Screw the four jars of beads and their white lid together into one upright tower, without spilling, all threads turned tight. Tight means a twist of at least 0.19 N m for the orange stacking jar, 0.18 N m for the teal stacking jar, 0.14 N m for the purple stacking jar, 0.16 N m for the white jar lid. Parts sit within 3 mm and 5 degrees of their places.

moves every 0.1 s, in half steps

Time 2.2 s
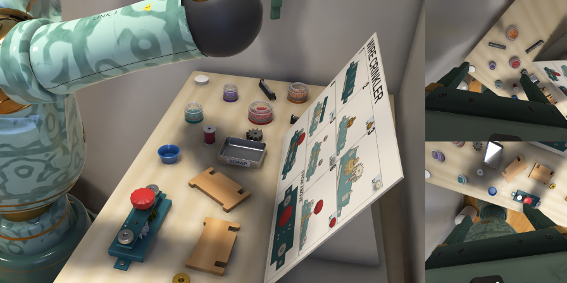C537 R474583437501600500527499404110e498546372 L526596510500600500527499404110e460554539

L498498499
R498500499 B499497496
B498489484
R498498496 B495479468
B492469453
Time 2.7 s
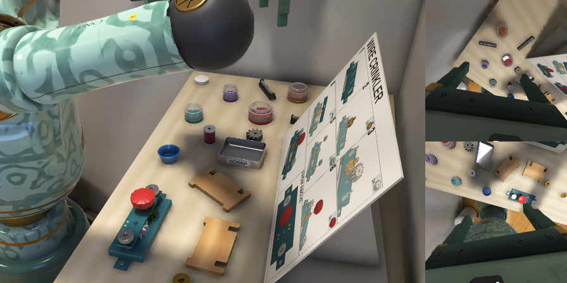C537 R474583426500600499521499402110e495546363 L530596495500600499521499402110e465554531

B489460441
B487454432
B486452427
B486452426
B487455431
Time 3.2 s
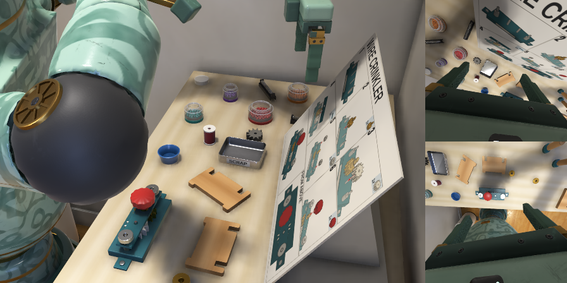C537 R466583380500600500497500400110e472546316 L538596433500600500497500400110e483554486

B489459439
B492467451
L501500506 B494476465
B497488482
hold
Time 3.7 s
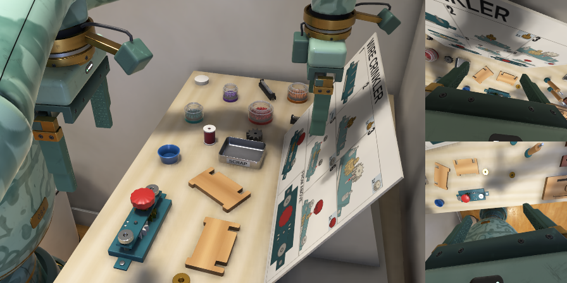C537 R457583357500600500484500401110e452546289 L535596400500600500484500401110e489554455

hold
hold
hold
hold
hold
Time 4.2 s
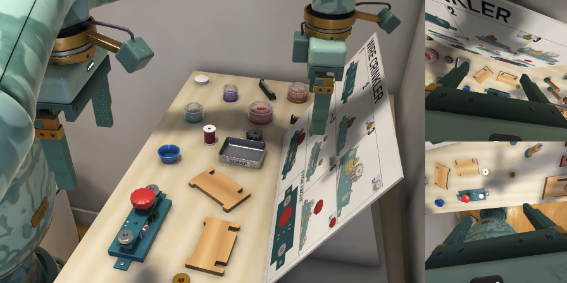C537 R458583358500600499484500401110e451546289 L536596401500600500484500401110e489554455

L497508520500500500467
L491516541
L489524567
L488530581
L485536595
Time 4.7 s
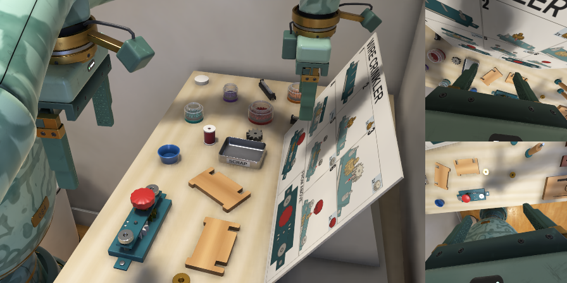C537 R458583358500600499484500401110e452546289 L534601413501600499484500401077e488557469

L482540602
L482540605
L482542608
L484542609
L488542607
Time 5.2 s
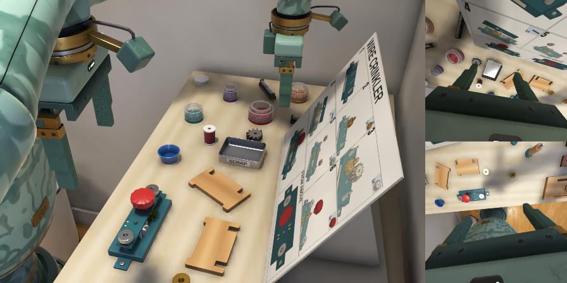C537 R458583358500600500484500401110e452546289 L530613443501600499484500401077e480564493

L499542606
L510542604502500501500
L526544604
L536544601
L541542600
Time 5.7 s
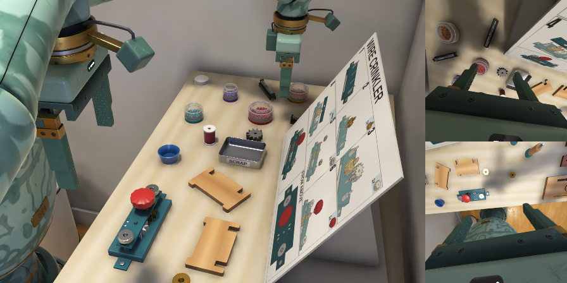C537 R458583358500600499484500401110e452546289 L535625470500600499484499401077e472571505

L544540597
L545540598
L545540595
L541536587
L535532575
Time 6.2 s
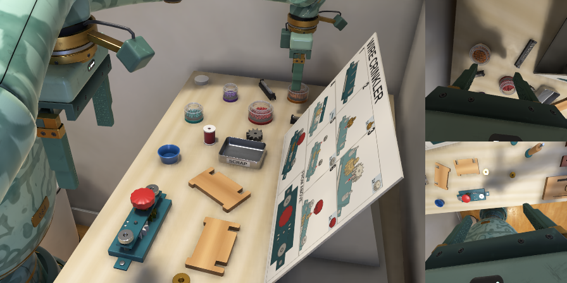C537 R458583358500600499484499401110e452546289 L546635494499600499484499401077e474577502

L527524556
L521516542
L513506520
L505500506
L501498498
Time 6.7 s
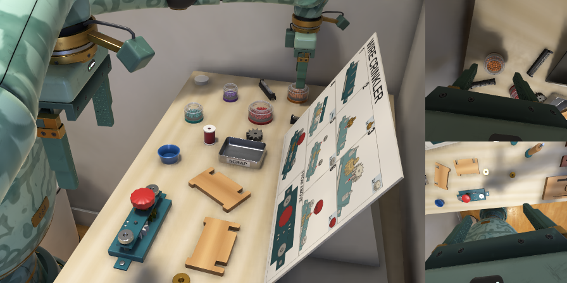C537 R458583358500600499484499401110e452546289 L550638501500600499484499401077e477579497

hold
hold
hold
L500498497
hold
L500498497
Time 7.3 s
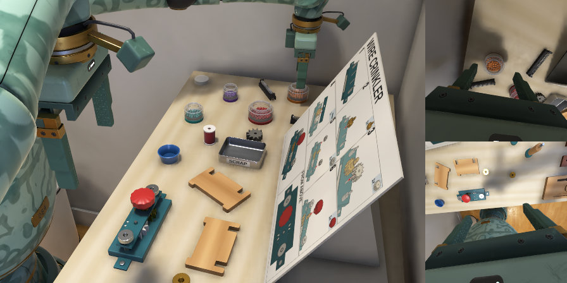C537 R458583358500600499484499401110e452546289 L550638501500600500484500401077e477579497

hold
hold
hold
L496518505
L494540508503500500500
L495550506
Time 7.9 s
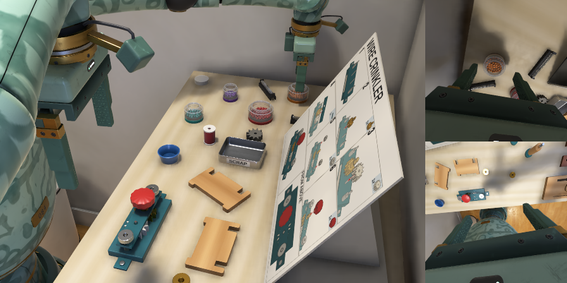C537 R458583358500600499484499401110e452546289 L549642502500600500484500401077e477581497

L499544502500500500492
L499532502
L497522500
L498510499
L500502500
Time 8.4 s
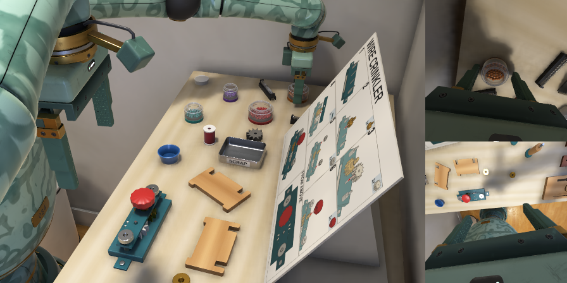C537 R458583358500600499484499401110e452546289 L549650502500600500484500401069e478585495

hold
hold
L500498500500500500460
L500498500500500500460
L498498499500500500460
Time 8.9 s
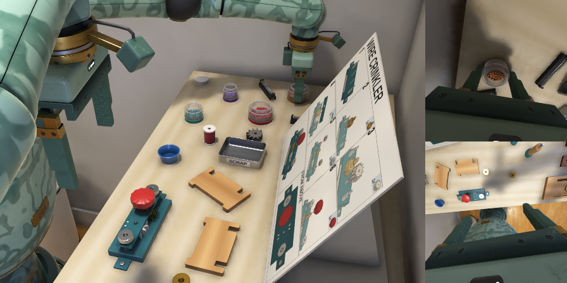C537 R458583358500600499484499401110e452546289 L549650502500600500484500401052e478585494

L497500500501500498490
L499496502501500498490
L499482502500500500490
L500462497500496500500
L496438495500474500500
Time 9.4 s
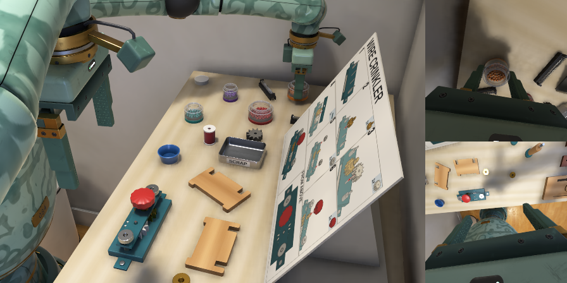C537 R458583358500600499484499401110e452546289 L549647502500600501485501401052e477583496

L489424491498448499500
L465430473498422499500e470462552
L440448451498406499500e450464568
L421472436497398500500
L414490431496396502500
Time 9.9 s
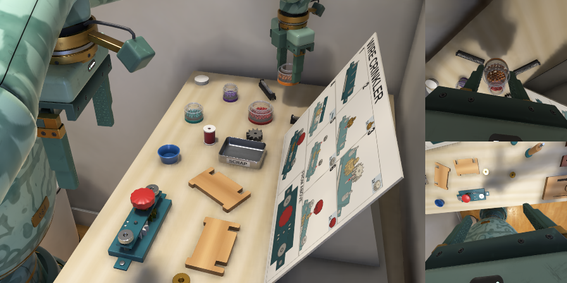C537 R458583358500600499484499401110e452546289 L539632493502600501551500414052e467575510

L421500436496396502500
L432500445498398503500
L451500459499410502500
L466500472499430502500
L481500485497458500500
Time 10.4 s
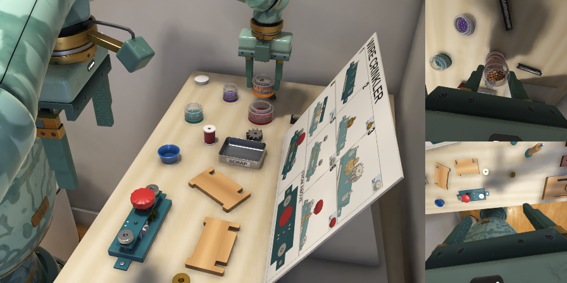C537 R458583358500600499484499401110e452546289 L524632481500600501598500479052e461572516

hold
hold
hold
hold
hold
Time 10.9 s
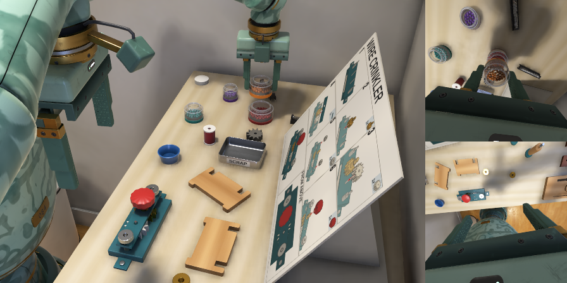C537 R458583358500600499484499401110e452546289 L523632480500600500599500485052e460572516

hold
L501506498502500501500
L503520500
L504530501
L502532501
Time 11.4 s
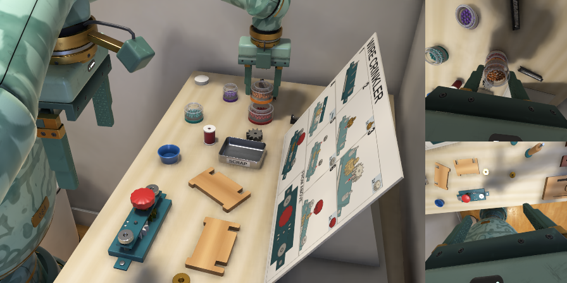C537 R458583358500600499484499401110e452546289 L524637480499600500599501485052e461573515

L499528502
L497520500
L498514499
L500510500
L500510500
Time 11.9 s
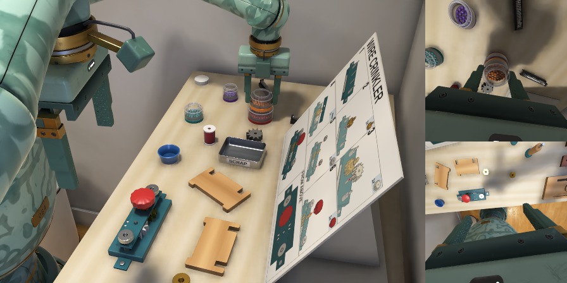C537 R458583358500600499484499401110e452546289 L524641480500600500599500485052e461575515

L500510500
L498512499500514500500
L498510499500540500500
L497510500502568501500
L497510500502592501500
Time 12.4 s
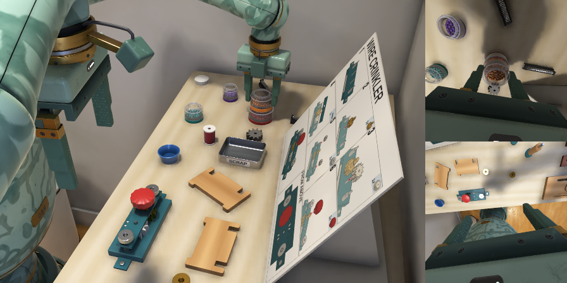C537 R458583358500600499484499401110e452546289 L524641480500600500588500453052e461576515

L497510500502608501500
L498510499500614503500
L498510499500612503500
L498508499500612500500
L497508500500616500500
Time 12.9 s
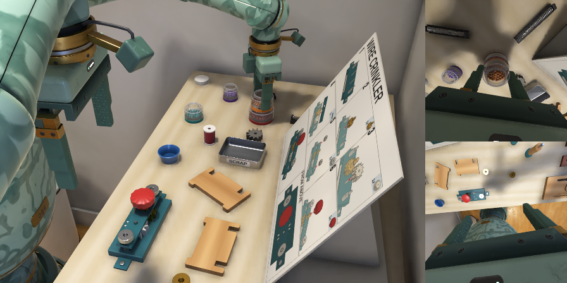C537 R458583358500600499484499401110e452546289 L524642480500600500519500402052e461578515

L497510500502614501500
L497510500502614501500
L497510500500614503500
L497508500500614503500
L497508500500614500500
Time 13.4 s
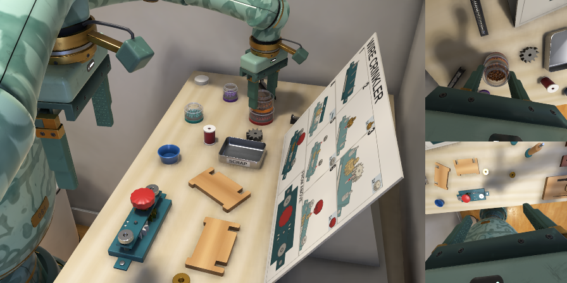C537 R458583358500600499484499401110e452546289 L524642480500600500420500440052e461581515

L496510499499614502500
L496510499500612503500
L497510500500614503500
L497510500500614503500
L497508500500614503500
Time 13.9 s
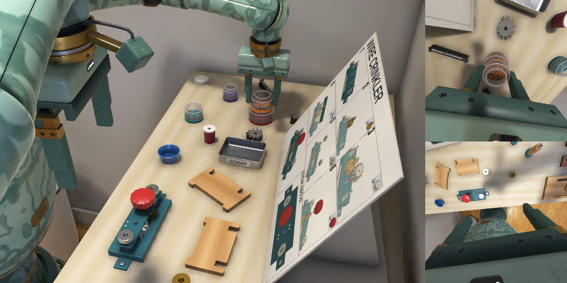C537 R458583358500600499484500401110e452546289 L524642480501600500406500535052e460584515

L494510501500614503500
L494510501500614503500
L494510501500614503500
L497510500500612503500
L496510502500614503500
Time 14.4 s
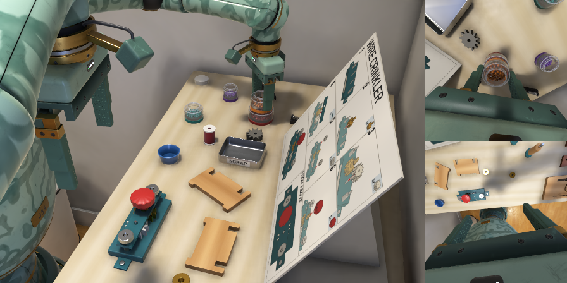C537 R458583358500600499484500401110e452546289 L524642480501600500479500598052e460586514

L496510502500616503500
L496510502502614504500
L496510502503606502500
L496510502502598501500
L498510503502572501500
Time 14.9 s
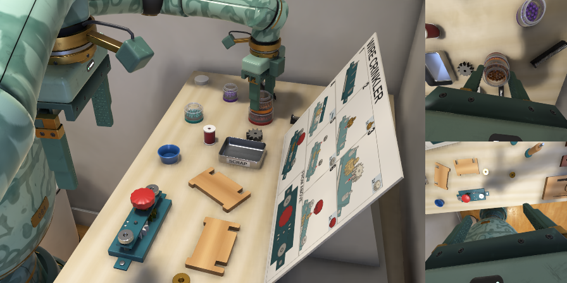C537 R458583358500600499484500401110e452546289 L524642480501600499561500579052e459589514

L498510503503536502500
hold
hold
L498510503502500501500
hold
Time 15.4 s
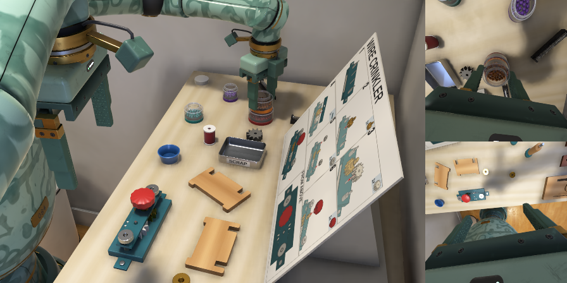C537 R458583358500600499484500401110e452546289 L524642480500600499572500569052e459590514

L498510503502500501513
hold
hold
hold
L498496499500492500500
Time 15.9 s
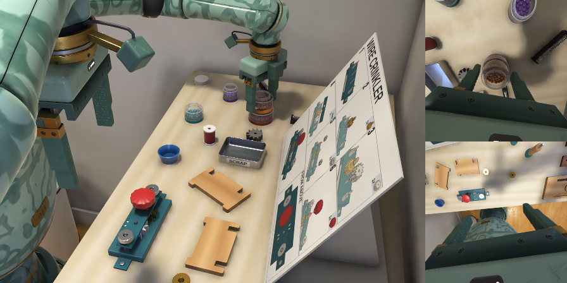C537 R458583358500600499484499401110e452546289 L524644480500600500572500569065e459590514

L498496499500454500500
L500496500501412498500
L499496502501388498500
L497498500501384498500
L500498500500384500500
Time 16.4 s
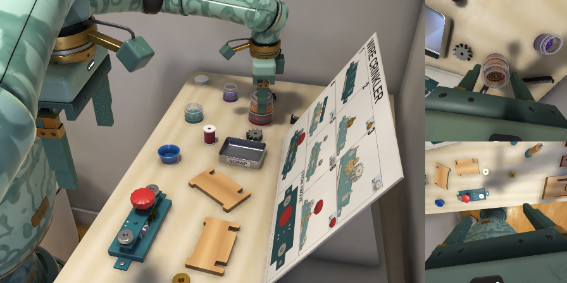C537 R458583358500600499484499401110e452546289 L524643480500600500507500600065e459588514

L500498500500384500500
L500496500500382500500
L497496500501384498500
L497496500501384498500
L500496500500384500500
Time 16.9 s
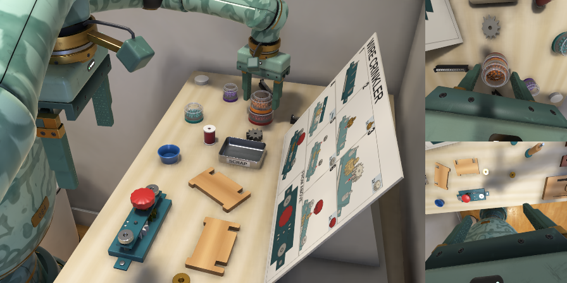C537 R458583358500600499484499401110e452546289 L524642480500600500412500547065e460586515

L500498500500384500500
L500498500500384500500
L498498499501384498500
L497498500501384498500
L497500500500384500500
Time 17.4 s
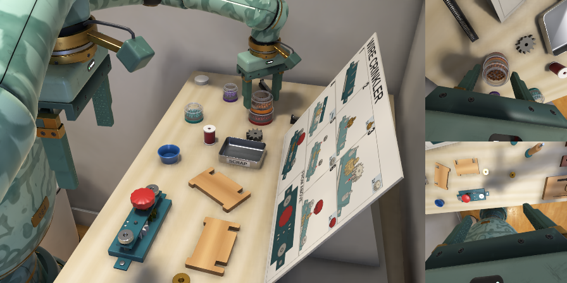C537 R458583358500600499484499401110e452546289 L524642480500600501415501448065e460583515

L500500500500384500500
L500498500500382500500
L498500499500384500500
L499498502501384498500
L500500500501382498500
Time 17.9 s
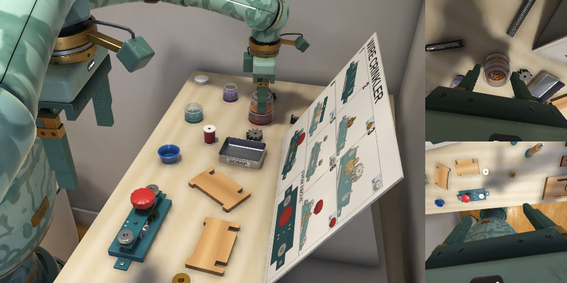C537 R458583358500600499484499401110e452546289 L524642480500600501503501400065e460582515

L500498500501384498500
L498498499500384500500
L497498500500384500500
L499500502501392498460
L500500500501430498460
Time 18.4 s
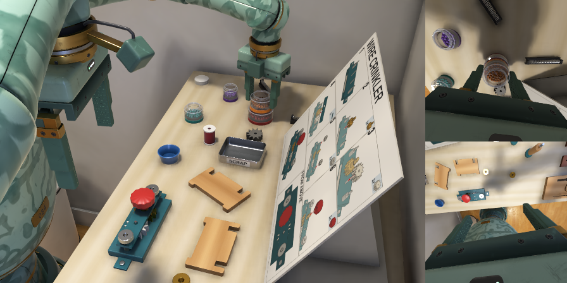C537 R458583358500600499484499401110e452546289 L524642481500600501585501448052e461580515

L498500499500472500460
L500502500498496499490
L500508500498500499490
L500514500500500500490
L500518500
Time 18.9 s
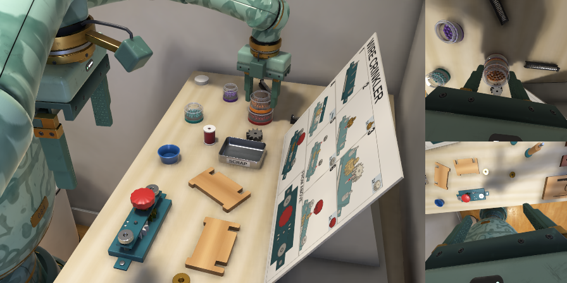C537 R457583358500600499484500401110e452546289 L524642480499600501588501453052e461580515

L500520500
L500522500
L500524500
L500524500500506500500
L500524500500528500500
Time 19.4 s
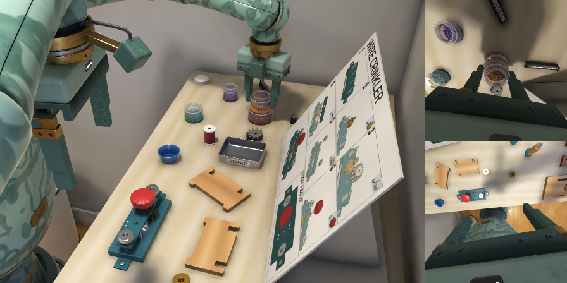C537 R457583358500600499484500401110e452546289 L524642480499600501587501450052e461580515

L500526500498556499500
L498524499500586500500
L498524499499606502500
L498524499499616502500
L498524499499618502500
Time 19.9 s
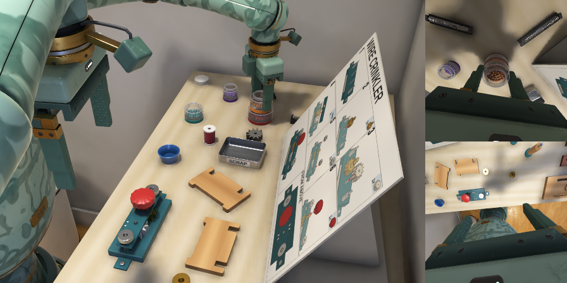C537 R457583358500600500484500401110e452546289 L524642480501600501531500405052e461582515

L498524499500618503500
L497524500500618503500
L497526500499618504500
L499524502500620503500
L499526502500618503500
